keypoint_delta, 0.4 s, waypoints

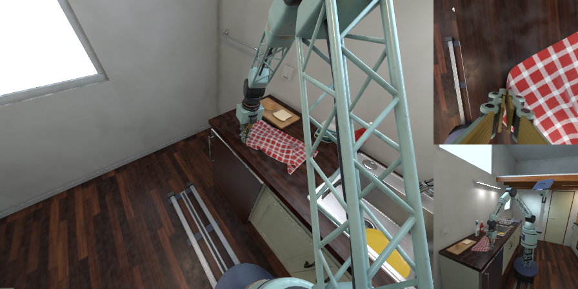R 173 714 684, 0 100 0, 95 0 31, 2. Base. Head 19 48. Camera 907, 0 75 66, 100 0 0

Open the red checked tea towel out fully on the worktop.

R464449513504500504496500497 B500500500
